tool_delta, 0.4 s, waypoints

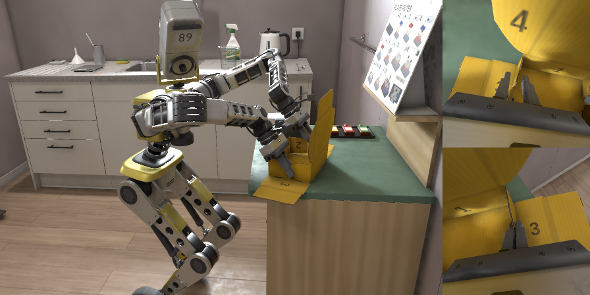R 203 518 1071, 51 81 -28, -48 0 -88, 2. L 313 485 1256, 56 77 -30, -48 0 -88, 25. Base. Camera 1348, -1 37 93, 100 4 0

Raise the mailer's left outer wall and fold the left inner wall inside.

R498500503500500500498 L511468477483464491486 B500500499
